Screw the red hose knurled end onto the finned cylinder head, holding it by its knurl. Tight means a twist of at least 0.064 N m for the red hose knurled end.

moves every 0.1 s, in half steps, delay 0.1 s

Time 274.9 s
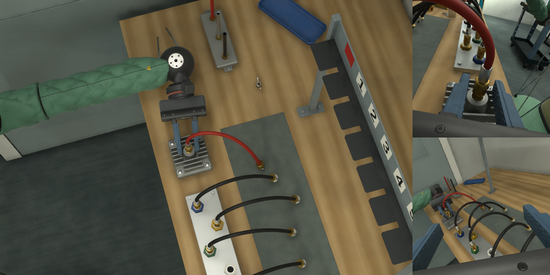C569 R498843291533522592594503466110e396894171 L479895390520526405402500479031e347880404

L505498497500436500500
L504496499500432500500
L504496501500430500500
L505496504501430498500
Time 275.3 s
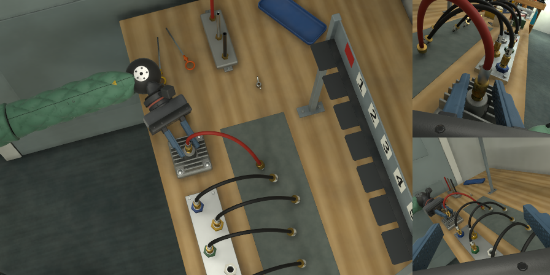C569 R498843291533522592594503466110e396894171 L480895390561526425423499436031e328885387

L504498506501430498500e438528374
L503498505500430500500
L503498505500430500500e465526356
L501496504501430498500e479524352
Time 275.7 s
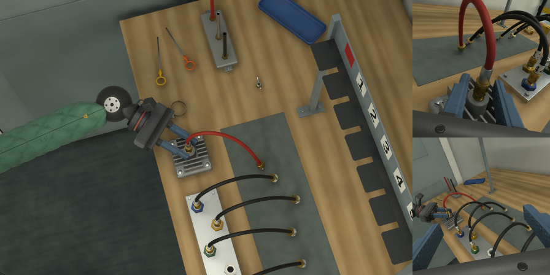C569 R498843291533522592594503466110e396894172 L481896391590527466464500407031e317890359

L501496504501434498500e489516368
L499494504501444498500
L499494502500460500468
L500498500500478500500
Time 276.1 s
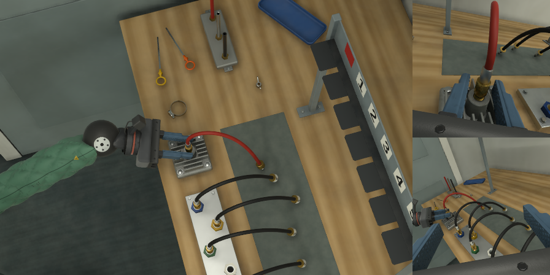C569 R498843291533522592594503466110e396894172 L481895392596526503503500400031e318894331

L500498500
hold
hold
hold
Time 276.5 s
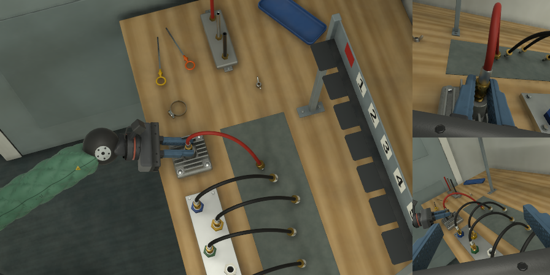C569 R498843291533522592594503466110e396894172 L481895392596526506506500400016e319894327

L498498499500504500500
L498498499498514499500
L499500497498526499500
L499500497500538500500e479484628
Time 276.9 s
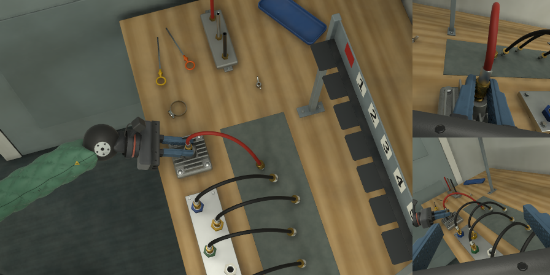C569 R498843291533522592594504466110e396894172 L481895392597526496496500400016e315893339

L497500495500548500500
L497500495500550500500e503476638
L497500495501550503500
L498500493501550503500
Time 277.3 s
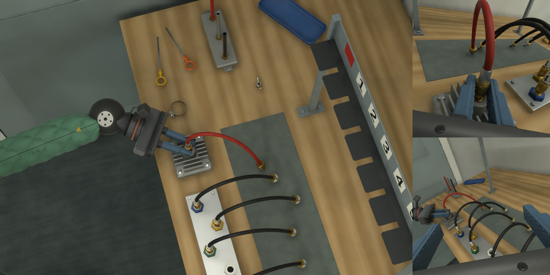C569 R498843291533522592594503466110e396894172 L481895391588525461459500409016e314887369

L496500492502550501500
L496500492502552501500e551482588
L496500492502550501500
L496500492500550500500
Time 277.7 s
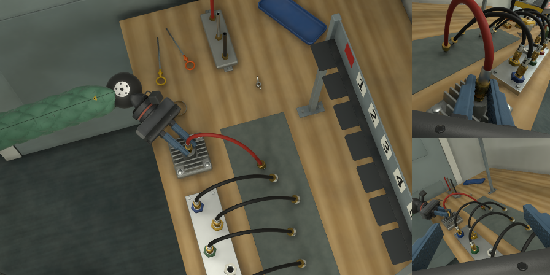C569 R498843291533522592594503466110e396894172 L480895390568525431429500430016e324883388

L494500494502552501500
L494500494502552501500
L494500494500550500500
L494500494502550501500
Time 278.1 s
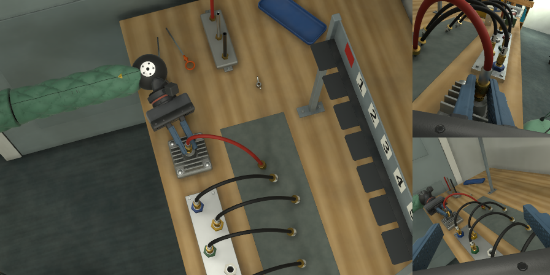C569 R498843291533522592594503466110e396894171 L480895390536525410407500463016e338877405

L493500496502548501500e579482547
L493500496500540500500
L493500496502528501500
L494500498502514501500
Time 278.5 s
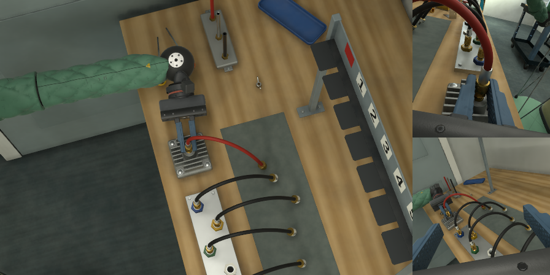C569 R498843291533522592594503466110e396894171 L479895389509525404400500491016e351874414

L494500498
hold
hold
L495500496502502501515
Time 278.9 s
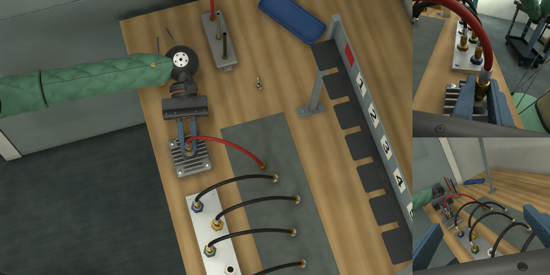C569 R498843291533522592594503466110e396894171 L479895389508525404400500492016e352874414

hold
hold
L498496499500500500500
L501496498500496500500
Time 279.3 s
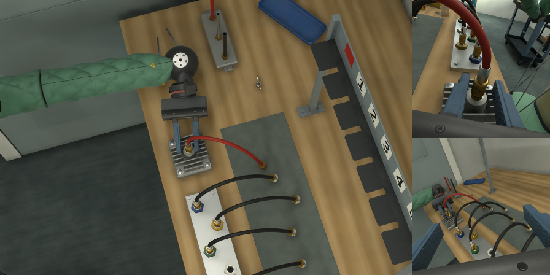C569 R498843291533522592594503466110e396894171 L478895389507526404400500493031e352874414

L501496496500482500500
L503498497500464500500
L503498499500448500500
L503496499500438500500
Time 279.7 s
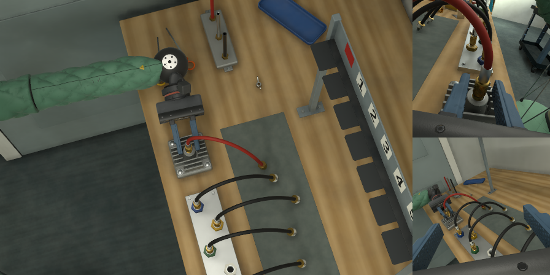C569 R498843291533522592594503466110e396894171 L479896389530526408405500469031e341876408

L504496499500432500500e408534409
L506498502501430498500
L505498504501430498500
L503498503500430500500e434528388
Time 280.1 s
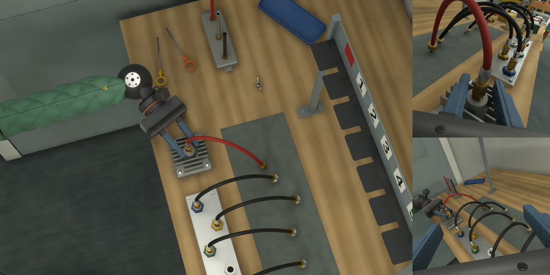C569 R498843291533522592594503466110e396894171 L481895390571526434432500427031e322883388

L503498503500430500500
L503496505500432500500e461528374
L501498504500432500500e475528364
L501496504501436498500e489524368
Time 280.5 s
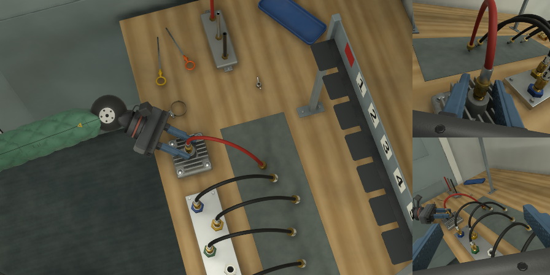C569 R498843291533522592594503466110e396894172 L481896392594527477476500403031e312888361

L501496503501446498500
L499496502501460498468
L500498500500478500500
hold
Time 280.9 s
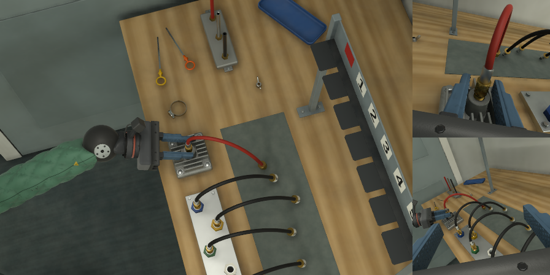C569 R498843290533522592594504466110e396894172 L481895392596526506506500400017e315893335

hold
L500498500500502500500
L501498498500514500500
L499498497500526500500
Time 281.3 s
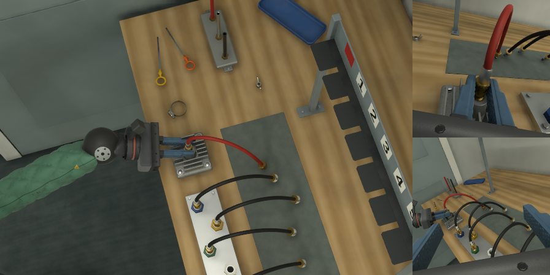C569 R498843291533522592594503466110e396894172 L481895392597526502502500400016e314892339

L499498497500538500500e481478628
L499498496500546500500e499476626
L500500494502550501500
L498500493502550501500e520472618
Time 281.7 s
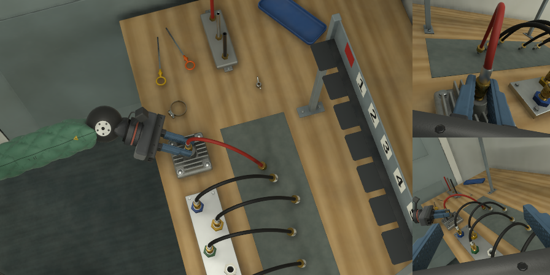C569 R498843291533522592594503466110e396894172 L481895391592526470470499405016e311886368

L498500493500550500500
L498500493502550501500e539470612
L496500492502550501500
L496500492500550500500
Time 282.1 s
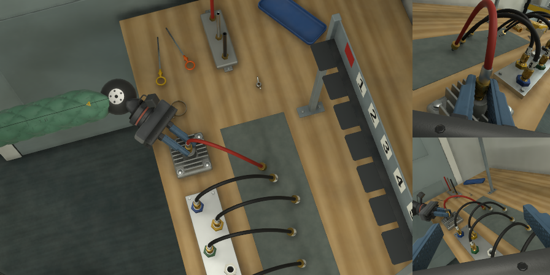C569 R498843291533522592594503466110e396894171 L480895390574526438436499423016e318880391

L496500492503552499500
L494500492503550499500
L494500492500552500500
L494500492500550500500
